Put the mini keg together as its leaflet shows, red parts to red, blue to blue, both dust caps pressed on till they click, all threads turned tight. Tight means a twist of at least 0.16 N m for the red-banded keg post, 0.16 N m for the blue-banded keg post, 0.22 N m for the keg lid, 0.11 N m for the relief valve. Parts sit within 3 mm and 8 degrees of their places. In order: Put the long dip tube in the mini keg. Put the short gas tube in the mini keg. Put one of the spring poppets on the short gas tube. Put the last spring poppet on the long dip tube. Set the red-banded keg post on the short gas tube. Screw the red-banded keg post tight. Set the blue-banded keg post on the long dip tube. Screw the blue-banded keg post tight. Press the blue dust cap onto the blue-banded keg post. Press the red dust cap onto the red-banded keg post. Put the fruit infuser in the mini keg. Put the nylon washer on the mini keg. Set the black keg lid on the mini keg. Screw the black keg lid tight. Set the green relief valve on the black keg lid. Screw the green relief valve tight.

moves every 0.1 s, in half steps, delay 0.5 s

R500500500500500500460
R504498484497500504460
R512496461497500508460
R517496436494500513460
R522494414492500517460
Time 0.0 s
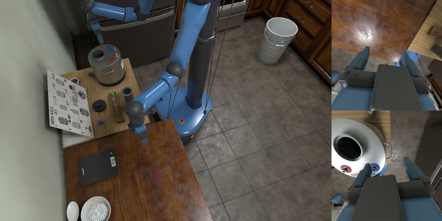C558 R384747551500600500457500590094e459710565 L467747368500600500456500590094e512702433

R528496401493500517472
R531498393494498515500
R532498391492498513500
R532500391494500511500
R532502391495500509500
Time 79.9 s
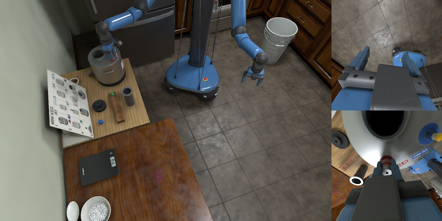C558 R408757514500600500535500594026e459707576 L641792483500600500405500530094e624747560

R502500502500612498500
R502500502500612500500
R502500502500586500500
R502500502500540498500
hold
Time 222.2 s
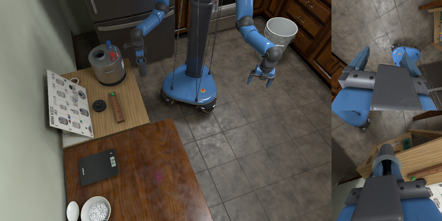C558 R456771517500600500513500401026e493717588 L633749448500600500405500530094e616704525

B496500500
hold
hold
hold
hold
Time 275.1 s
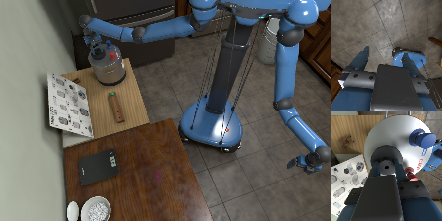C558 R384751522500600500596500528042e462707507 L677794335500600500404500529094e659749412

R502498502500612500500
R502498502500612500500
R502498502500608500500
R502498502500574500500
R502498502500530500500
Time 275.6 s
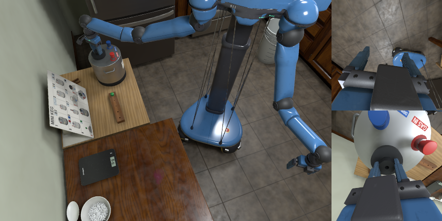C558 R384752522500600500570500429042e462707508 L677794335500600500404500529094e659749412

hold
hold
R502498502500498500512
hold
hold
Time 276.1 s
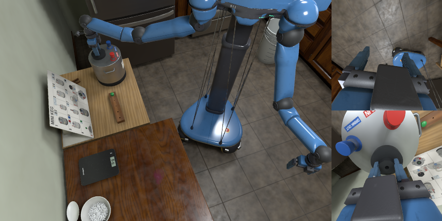C558 R384752522500600500502500400042e462707508 L677794335500600500404500529094e659749412

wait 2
R500498500500500500500
R500500500500482500500
R500500500500436500500
R500500500500400500500
R500498500500388500500
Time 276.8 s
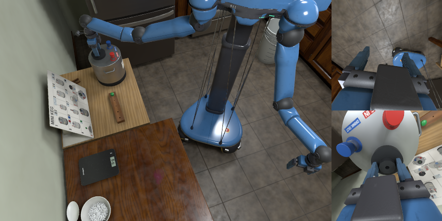C558 R385752523500600500502500400054e462707508 L677794335500600500404500529094e659749412

R500498500500386500500
R500500500500386500500
R500500500500386502500
R500500500500386500500
R500500500500386500500
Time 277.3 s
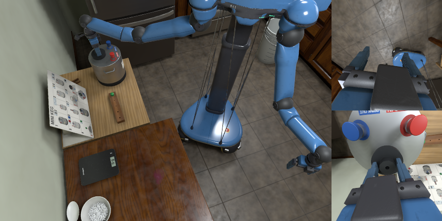C558 R385752522500600500562500421054e462707508 L677794335500600500404500529094e659749412

R500498500500386500500
R502500500500388500500
R500500500500388500500
R500500500500386500500
R500498500500386500500
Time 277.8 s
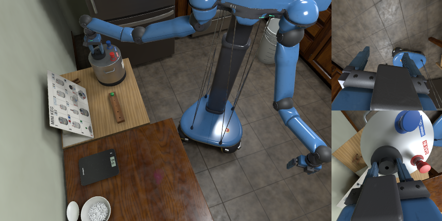C558 R384752522500600500598500519054e462707507 L677794335500600500404500529094e659749412

R500498500500386500500
R500498500500386500500
R502500500500386500500
R502500500500386500500
R500500500500404500500
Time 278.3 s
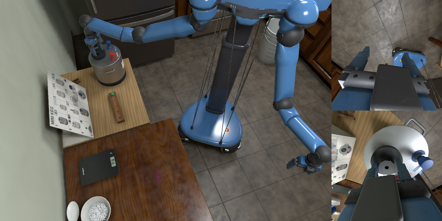C558 R385752522500600500529500596054e462707507 L677794335500600500404500529094e659749412

R500500502500448500500
hold
R500498500
hold
hold
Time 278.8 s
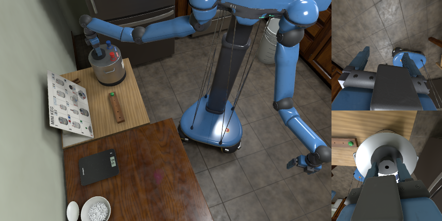C558 R385752522500600500432500574054e462707508 L677794335500600500404500529094e659749412

R500500500500500500460
R500500500500500500460
R500500500500500500460
hold
R500500500500500500460
R500500500500500500490
R500500500500504500490
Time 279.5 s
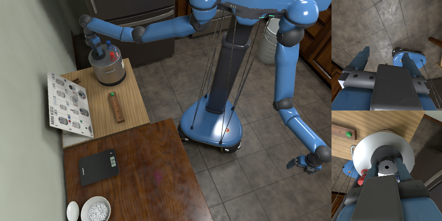C558 R385752522500600500428500569054e462707508 L677794335500600500404500529094e659749412

R500500500500538500490
R500500502500582500500
R500500502500604500500
R500500500500610500500
R500500500500610500500
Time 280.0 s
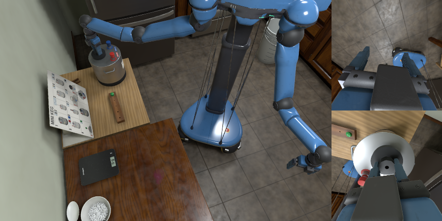C558 R385752522500600500428500570042e462707508 L677794335500600500404500529094e659749412

R500500500500610500500
R500500502500610500500
R500500502500610500500
R500500502500610500500
R502500502500610500500
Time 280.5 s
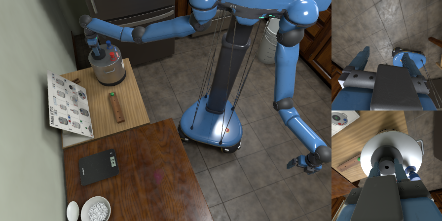C558 R385752522500600500513500599042e462707507 L677794335500600500404500529094e659749412

R502500502500610500500
R502500502500610500500
R502500502500610500500
R502500502498610500500
R502500502498602500500
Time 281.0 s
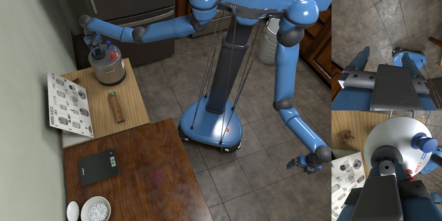C558 R384752522500600500593500538042e462707507 L677794335500600500404500529094e659749412

R502500502500592500500
R502500502500576500500
R502500502500562500500
R502500502500548500500
R502500502500538500500
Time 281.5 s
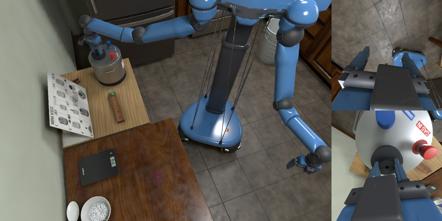C558 R384752522500600500580500440042e462707507 L677794335500600500404500529094e659749412

R502500502500528500500
R502500502500520500500
R500500500500512500500
hold
hold
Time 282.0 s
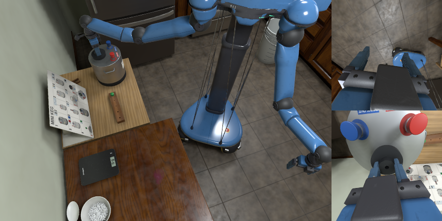C558 R384752522499600500537500407042e462707507 L677794335500600500404500529094e659749412

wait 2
R500500502500506500500
R500500502500510500500
R500500502500512500500
R500500500500512500500
R500500500500508500500
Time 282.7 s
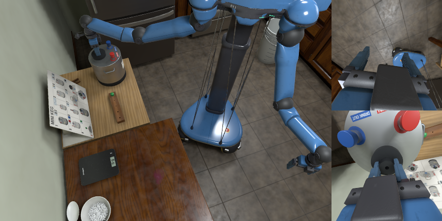C558 R385752522500600500528500404041e462708507 L677794335500600500404500529094e659749412

hold
hold
hold
hold
R500500502500504500517
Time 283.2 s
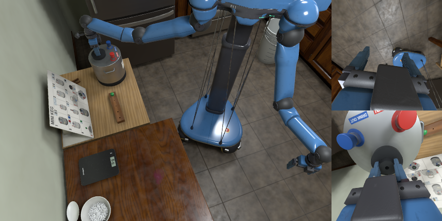C558 R385752522500600500521500402040e462708507 L677794335500600500404500529094e659749412

hold
hold
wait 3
R500488498
R500470498
R497458492500492500500
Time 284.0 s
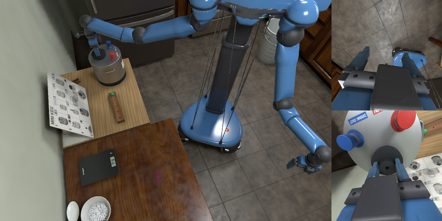C558 R385752522500600500520500402057e462708508 L677794335500600500404500529094e659749412

R491458477500478500500
R487468450502458498483
R483486419504436499500
R492508400504426501500
R507530398506426503500
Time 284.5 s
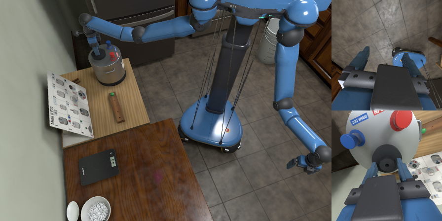C558 R384747522499600500522500402057e461706507 L677794335500600500404500529094e659749412

R522546404506432501500
R535556412504440501500
R541566423504444501500
R546574430504444499500
R549578438500436498500
